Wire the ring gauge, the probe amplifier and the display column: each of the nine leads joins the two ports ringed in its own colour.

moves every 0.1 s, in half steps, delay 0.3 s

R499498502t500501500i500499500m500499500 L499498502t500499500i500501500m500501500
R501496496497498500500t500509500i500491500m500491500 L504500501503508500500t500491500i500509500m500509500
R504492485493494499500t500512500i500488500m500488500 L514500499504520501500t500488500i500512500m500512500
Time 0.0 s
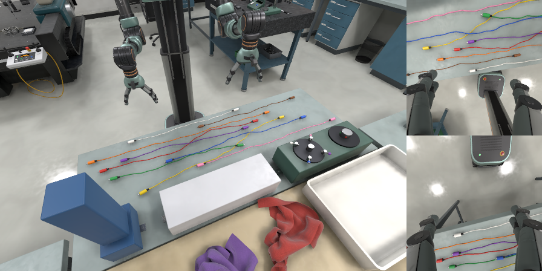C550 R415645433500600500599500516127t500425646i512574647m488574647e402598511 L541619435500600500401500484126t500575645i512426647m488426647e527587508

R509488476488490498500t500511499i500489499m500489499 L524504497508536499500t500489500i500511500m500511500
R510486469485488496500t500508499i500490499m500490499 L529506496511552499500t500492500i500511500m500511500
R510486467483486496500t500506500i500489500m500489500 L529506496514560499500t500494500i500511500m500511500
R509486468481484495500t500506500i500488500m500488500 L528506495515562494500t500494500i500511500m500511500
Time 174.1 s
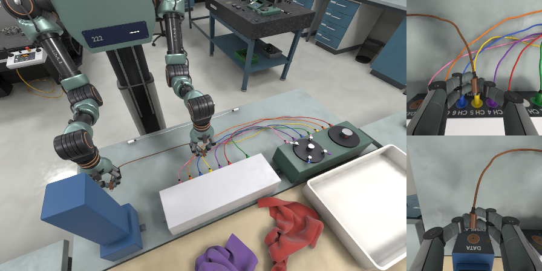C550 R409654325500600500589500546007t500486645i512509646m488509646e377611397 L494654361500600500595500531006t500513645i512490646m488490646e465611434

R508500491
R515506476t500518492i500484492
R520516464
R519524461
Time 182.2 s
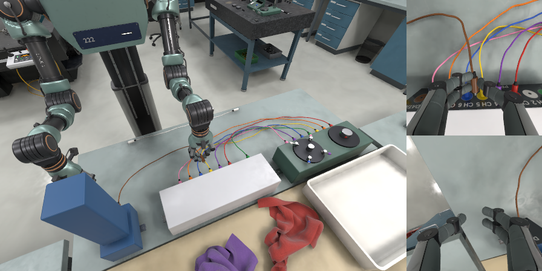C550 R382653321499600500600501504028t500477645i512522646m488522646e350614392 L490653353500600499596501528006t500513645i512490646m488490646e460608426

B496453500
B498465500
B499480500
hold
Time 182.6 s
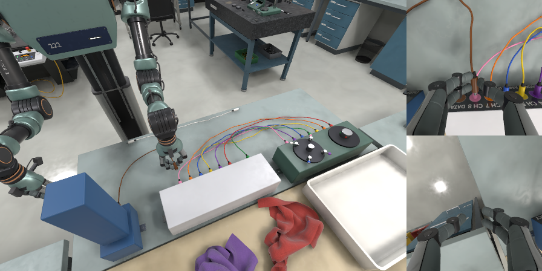C550 R356654313500600500600500504028t500477645i512522646m488522646e327614384 L464653344500600500596500528006t500513645i512490646m488490646e436608418

hold
hold
hold
hold
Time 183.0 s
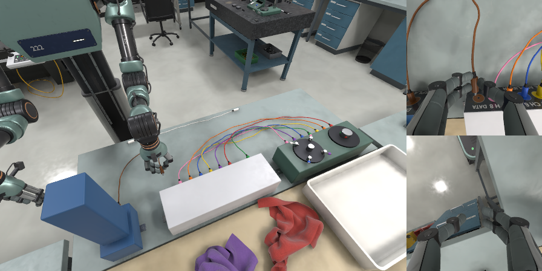C550 R346654309501600500600499504028t500477645i512522646m488522646e317614381 L454653341501600500596499528006t500513645i512490646m488490646e427608415

hold
hold
hold
hold
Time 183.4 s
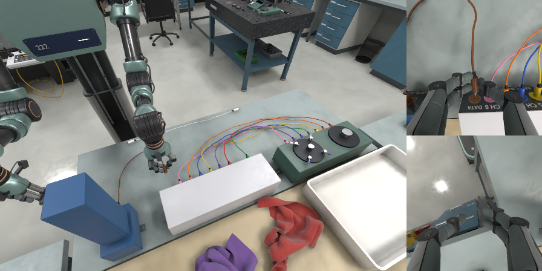C550 R348653310500600500600500505028t500477645i512522646m488522646e318614381 L456653342500600499596500528006t500513645i512490646m488490646e427608415

hold
hold
hold
L504508485
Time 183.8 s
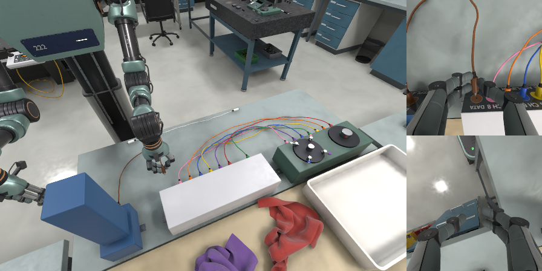C550 R347653310500600500600500504028t500477645i512522646m488522646e317614381 L455653341500600500596500528006t500513645i512490646m488490646e427608415

L512522471
L516538466
L515546470500502500500t500479489i500518491m500517491
L508540481t500476487i500520490m500520490
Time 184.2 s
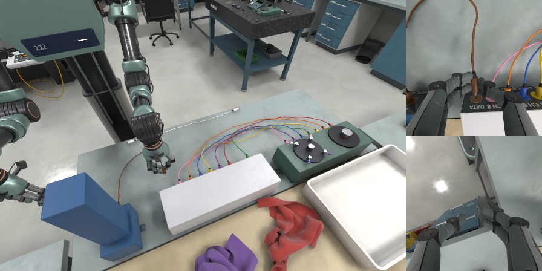C550 R347653310500600500600500504028t500477645i512522646m488522646e317614381 L456654340500600500596500528006t500513645i512490646m488490646e427607414

L503530490t500473485i500522489m500521489
L500514497500500500500t500476487i500520490m500519490
Lt500481491i500515493m500515493
L499498502
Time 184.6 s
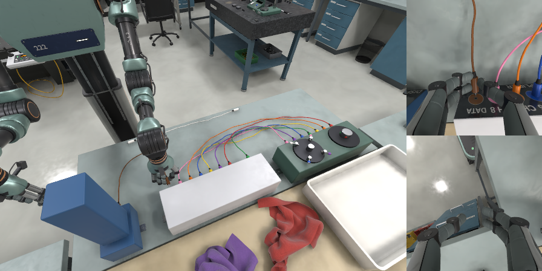C550 R347653309500600500600500504028t500477645i512522646m488522646e317614381 L459663333500600500596500528006t500513645i512490646m488490646e431603408

hold
hold
L503498497
L505498491
L507498488
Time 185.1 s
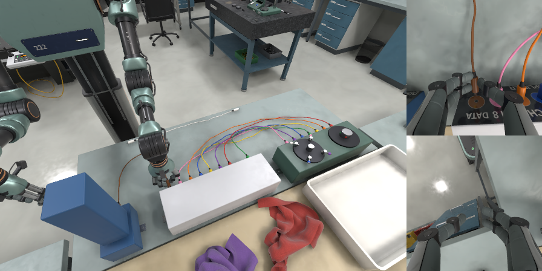C550 R347653310500600500600500504028t500477645i512522646m488522646e317614381 L459665333500600501596500528006t500513645i512490646m488490646e432602407

L505498491
L504496493
L504496493
L505496491
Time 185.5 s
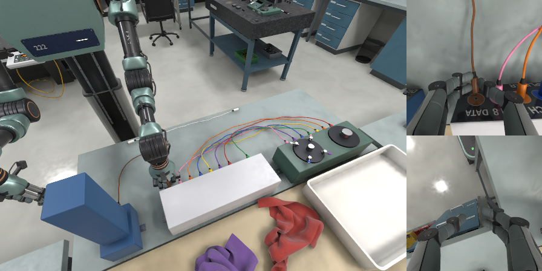C550 R347653310500600500600500504028t500477645i512522646m488522646e317614381 L460666331500600501596500528006t500513645i512490646m488490646e433600405

L503496490
L505496488t500478489i500517492m500517492
L507494485t500476487i500519490m500519491
L508494481t500473485i500521489m500521489
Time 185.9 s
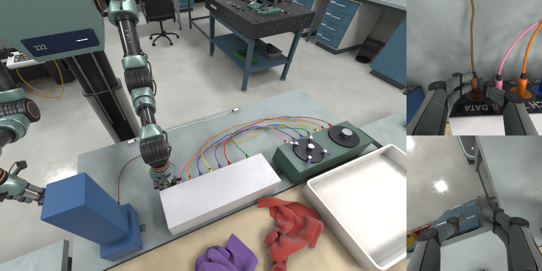C550 R347653310500600500600500504028t500477645i512522646m488522646e317614381 L461665329500600501596500528006t500513645i512490646m488490646e434598403

L509494476
L510494479
L509494476t500473484m500521490
L511494475
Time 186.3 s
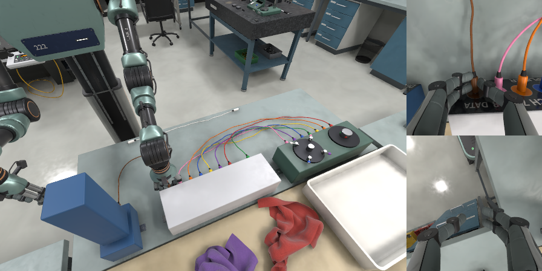C550 R347653310500600500600500505028t500477645i512522646m488522646e317614381 L461665327500600501596500528006t500513645i512490646m488490646e436594400

L509496476
L506496487
L502496494
L499498502
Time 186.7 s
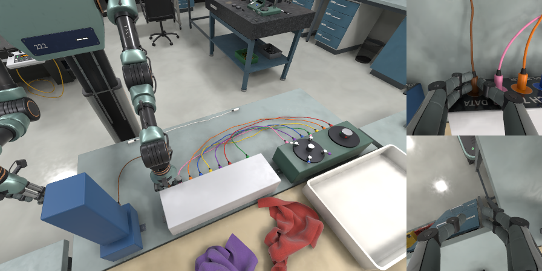C550 R347653311500600500600500505028t500477645i512522646m488522646e317614381 L462665327499600503596500528006t500512645i512490646m488490646e437591398

L498498506
hold
L497498503
hold
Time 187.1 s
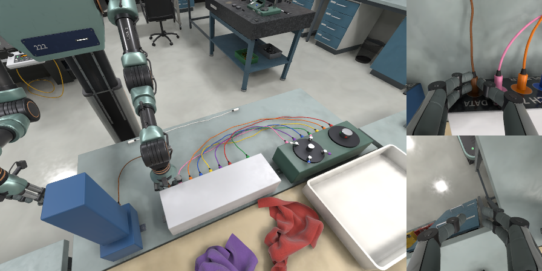C550 R347653310500600500600500504028t500477645i512522646m488522646e318614381 L462665327500600501596500528006t500512645i512490646m488490646e436595400

L497498503t500475486i500519491m500519491
Lt500483492i500513495m500513495
Lt500494498i500504499m500505499
Lt500501500i500499500m500499500
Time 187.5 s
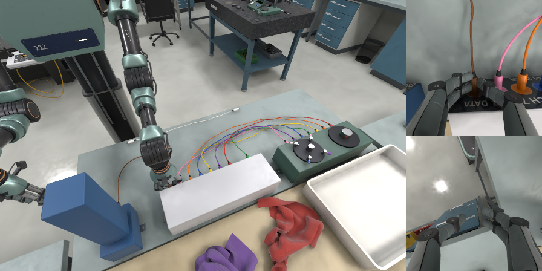C550 R347653310500600500600500504028t500477645i512522646m488522646e317614381 L461665327500600501596500528005t500512645i512490646m488490646e435596402

Lt500502500i500498500m500498500
Lt500502499i500497499m500497499
Lt500503499i500496499m500496499
Lt500508500i500491500m500491500
Li500492501
hold
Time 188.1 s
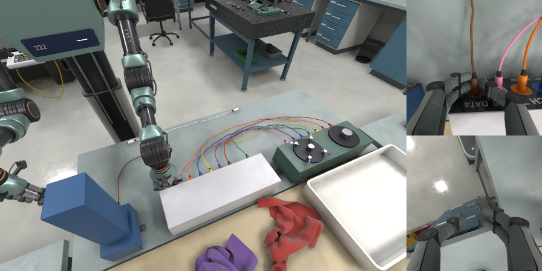C550 R347653310500600500600500504028t500477645i512522646m488522646e317614381 L461665327500600501596500528012t500516645i512487646m488487646e435596402

Lt500501500
R499498504 L499494504
R491500514 L497478510i500499500
R482500527 L493460520
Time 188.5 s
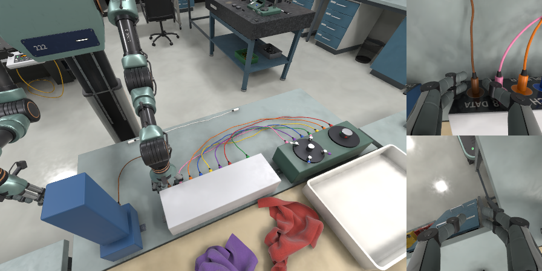C550 R347653310500600500600500504028t500477645i512522646m488522646e317614381 L461665327500600501596500528027t500523645i512479646m488479646e435596402

R475500539 L485450542
R470502548 L474452565
R464502556500510500500 L471464588500486500500
R460502560500524500500 L472480605502466501500
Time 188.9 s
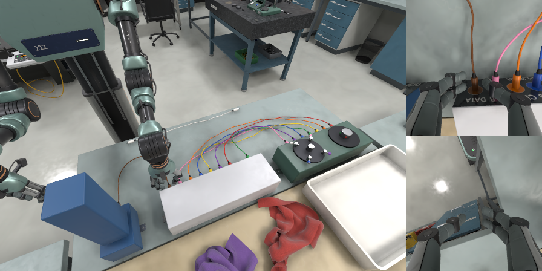C550 R345654313500600500600500505028t500477645i512522646m488522646e315615383 L460660330500600500596500528028t500523645i512478646m488478646e433599404

R461504559500534500500 L478494607502448501500
R465504554500542500500 L483502598500438500500
R467504548500546500500 L484506591502434501500
R471502544500546500500 L484506584502434501500
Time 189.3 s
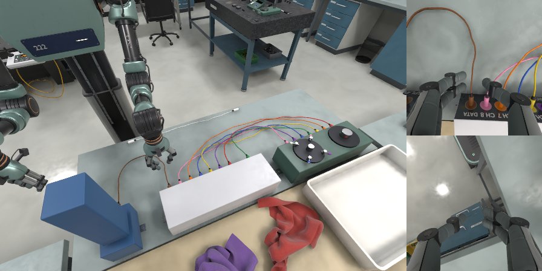C550 R338654323500600500600500496028t500477645i512522646m488522646e306618393 L455654347500600500592500539028t500523645i512478646m488478646e426611419

R471504544502546501500 L486506582502432501500
R471502544503544500500 L487504578502434501500
R471502544501546498500 L485504579501434498500
R471502544500546500500 L484504578501434498500
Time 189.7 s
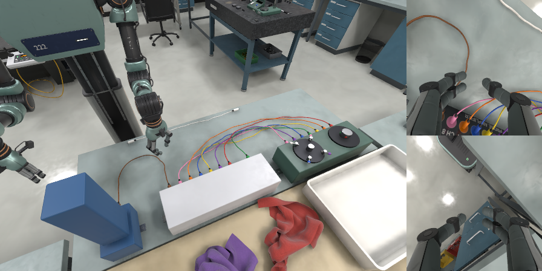C550 R330655335500600499592500460028t500477645i512522646m488522646e296619402 L450655368500600500559501581028t500523645i512478646m488478646e420618437

R470504545500544500500 L484506581502434501500
R470504545500544500500 L484506584502434501500
R470502548500544500500 L485506589500436500500
R469502550500540500500 L485504589500442500500
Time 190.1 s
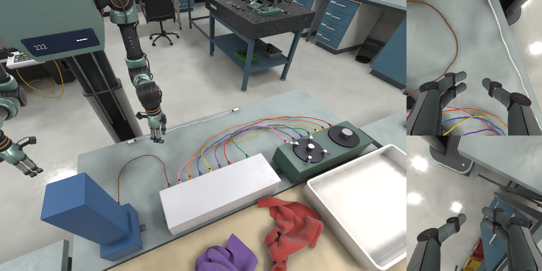C550 R323656344500600500573500432028t500477645i512522646m488522646e285617409 L447656385500600500513500599028t500523645i512478646m488478646e416620453

R471502546500530500500 L485504579500458500500
R479502534500516500500 L488504561500476500500
R486500520500506500500 L493502536
R495500506 L498500514502496501500
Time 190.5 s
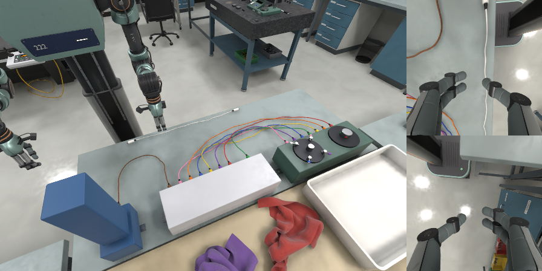C550 R317657353500600500551500414028t500477645i512522646m488522646e271611416 L444657402500600500472500596028t500523645i512478646m488478646e415619473

hold
L501500498500500500500
hold
hold
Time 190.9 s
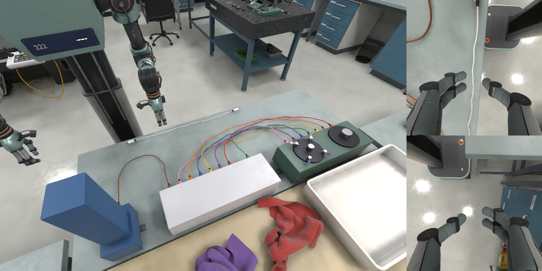C550 R314658358500600500545500411028t500477645i512522646m488522646e264606419 L442657411500600500461500592028t500523645i512478646m488478646e416616483

B500503500
B500510500
B500520500
B500530500
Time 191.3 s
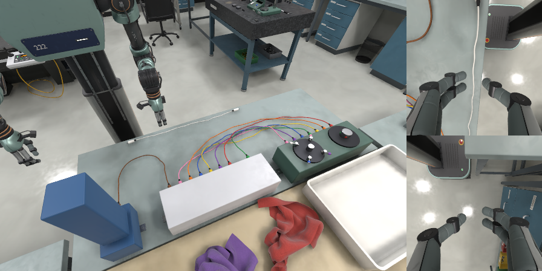C550 R314658357500600500545500411028t500477645i512522646m488522646e264606419 L442657410500600500462500592028t500523645i512478646m488478646e416616483

B501538501
B501545501
B501553501
B500558501
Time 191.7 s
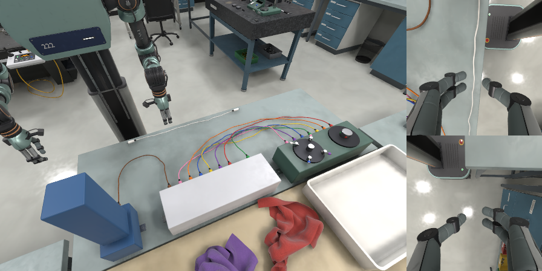C550 R322658361500600500545500411028t500477645i512522646m488522646e272606422 L450657414500600500462500592028t500523645i512478646m488478646e423616486

B501562501
B501567501
B501568501
B500569502
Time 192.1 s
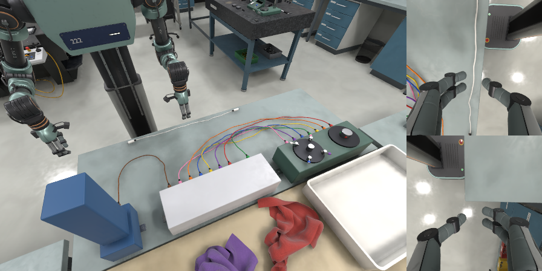C550 R342658368500600500545500411028t500477645i512522646m488522646e292606430 L469658422500600500461500592028t500523645i512478646m488478646e443616495

B501569502
B501566501
B501564501
B500560501
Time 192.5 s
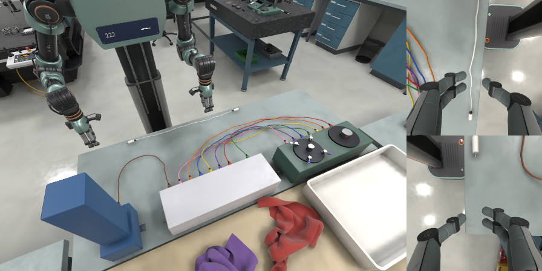C550 R373658381500600500546500411028t500477645i512522646m488522646e319606441 L501658435500600500461500592028t500523645i512478646m488478646e470616506

B500553501
B501548501
B501540501
B500530500
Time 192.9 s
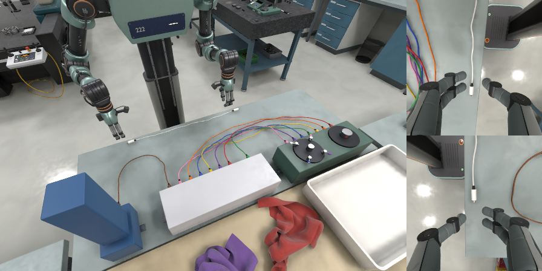C550 R399657392499600500546500411028t500477645i512522646m488522646e345606451 L526658446500600500461500592028t500523645i512478646m488478646e496616517

B500522500
B500513500
hold
hold
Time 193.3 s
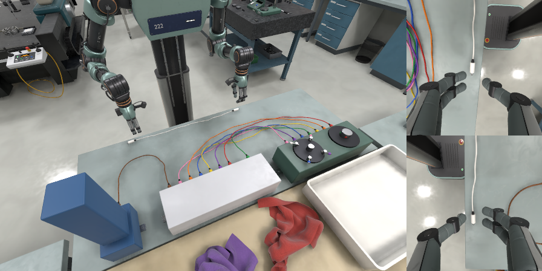C550 R414657398499600500546500411028t500477645i512522646m488522646e362606458 L541658453500600500461500592028t500523645i512478646m488478646e512616524

R472500492 L490498494 B500500500
R453500484500502500500 L485498487500502500500
R447500482500504500500 L483498486
R453500484 L486500488501502498500
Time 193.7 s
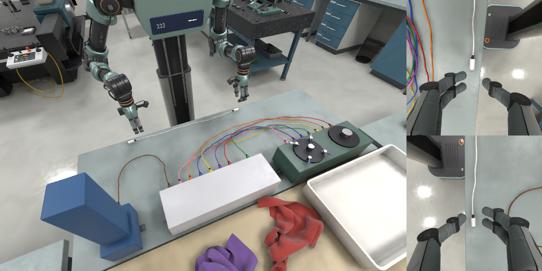C550 R415658399500600500546500411028t500477645i512522646m488522646e365606459 L542658453500600500461500592028t500523645i512478646m488478646e515616526

R471498491500502497500 L492500494
hold
R502498501500500500500
hold
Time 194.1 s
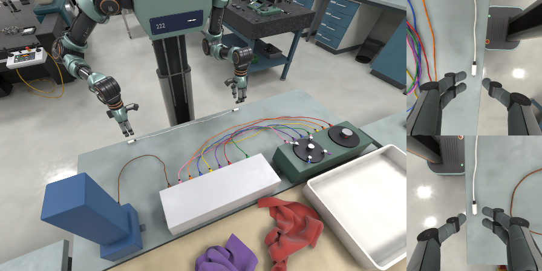C550 R404658395500600500544500410028t500477645i512522646m488522646e347590448 L539657450500600501462500592028t500523645i512478646m488478646e507617520

hold
hold
hold
hold
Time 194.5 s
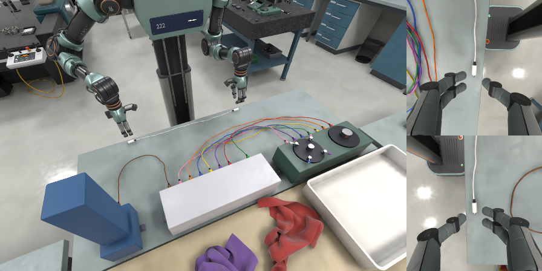C550 R404658395500600500544500410028t500477645i512522646m488522646e344586446 L539657450500600501462500592028t500523645i512478646m488478646e506617519

R502500501 L502500501
hold
R502498501
hold
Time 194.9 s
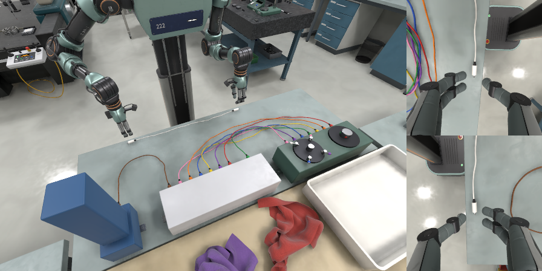C550 R404658394500600500544500410028t500477645i512522646m488522646e345587446 L539657450500600501462500592028t500523645i512478646m488478646e506617519

hold
R499514502 L502514501
R499530502 L500532503499500502500
R500544500 L500548503
R498552499499500502500 L500556503
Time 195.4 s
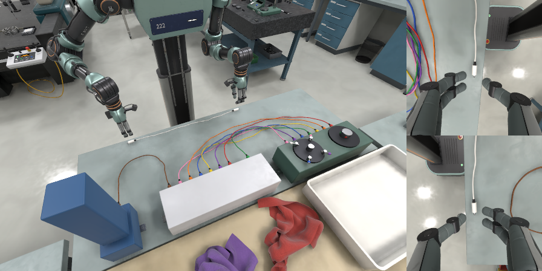C550 R404658394500600500544500410028t500477645i512522646m488522646e345587446 L539658450500600501462500592028t500523645i512478646m488478646e506617519

R498552499 L499556502
R500546500 L499550502497500500500
R500538500 L499538502
R500526503 L499526502
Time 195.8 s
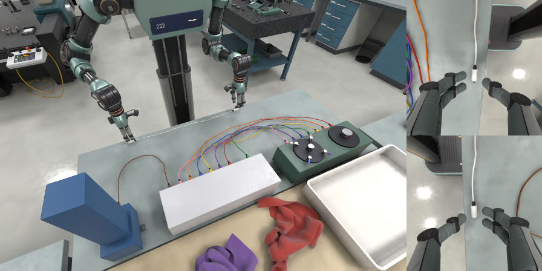C550 R403667394500600500544500410028t500477645i512522646m488522646e352596453 L539667450500600500462500592028t500523645i512478646m488478646e506616521

R500512503 L500512500500500500500
hold
L502502501
hold
